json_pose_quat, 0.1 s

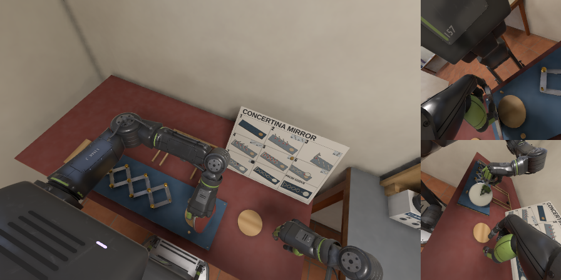R 289 -355 162, 0 0 -100, 33 94 0, 10, tips 15 29 125, 15 64 125, 7 43 74, -10 40 66, -21 39 59. L 275 -67 139, 0 -1 -100, 100 -1 0, 3, tips 18 -33 107, 20 -57 108, 6 -45 62, -10 -43 56, -22 -42 51. Base. Camera 123 -141 838, 52 18 -84, 41 -91 6
{"right": {"position": [0.289, -0.355, 0.162], "rotation": [0.001, -0.169, -0.986, -0.002], "gripper": 0.010, "thumb": [0.015, 0.029, 0.125], "index": [0.015, 0.064, 0.125], "middle": [0.007, 0.043, 0.074], "ring": [-0.010, 0.040, 0.066], "little": [-0.021, 0.039, 0.059]}, "left": {"position": [0.275, -0.067, 0.139], "rotation": [0.004, 0.710, 0.704, -0.001], "gripper": 0.003, "thumb": [0.018, -0.033, 0.107], "index": [0.020, -0.057, 0.108], "middle": [0.006, -0.045, 0.062], "ring": [-0.010, -0.043, 0.056], "little": [-0.022, -0.042, 0.051]}, "base": [0.000, 0.000, 0.000]}

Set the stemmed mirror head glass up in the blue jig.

{"right": {"position": [0.289, -0.355, 0.161], "thumb": [0.015, 0.029, 0.124], "index": [0.015, 0.065, 0.125], "middle": [0.007, 0.044, 0.074]}, "left": {"position": [0.277, -0.042, 0.121], "rotation": [0.001, 0.710, 0.704, 0.001], "gripper": 0.000, "thumb": [0.019, -0.046, 0.100], "index": [0.021, -0.043, 0.097], "middle": [0.006, -0.044, 0.063], "little": [-0.021, -0.041, 0.052]}}
